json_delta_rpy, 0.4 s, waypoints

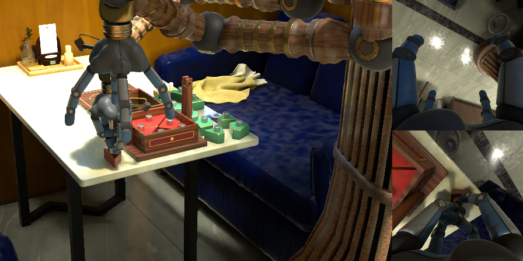R 632 -315 57, 0 0 -100, 94 33 0, 0, tips 0 13 157, 19 0 178, 0 -25 113, -18 0 178. L 652 184 358, 0 0 -100, 0 -100 0, 195, tips 0 110 179, 110 0 179, 0 -110 179, -110 0 179. Base. Camera 773 1525 895, -20 -90 -39, -98 20 2

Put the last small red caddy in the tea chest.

{"right": {"position": {"x": -62.5, "y": 28.7, "z": 54.3}, "rotation": {"roll": 0.1, "pitch": 0.0, "yaw": 17.0}, "thumb": {"thumb_x": 0.0, "thumb_y": 0.7, "thumb_z": -0.9}, "index": {"index_x": -12.0, "index_y": 0.0, "index_z": -6.0}, "middle": {"middle_x": 0.0, "middle_y": -1.3, "middle_z": 1.1}, "ring": {"ring_x": 12.3, "ring_y": 0.0, "ring_z": -6.7}}, "left": {"position": {"x": -0.1, "y": 0.0, "z": 0.3}, "rotation": {"roll": 0.0, "pitch": -0.1, "yaw": 0.0}}, "base": {"forward": 0.1, "left": -0.4, "turn_left": 0.0}}
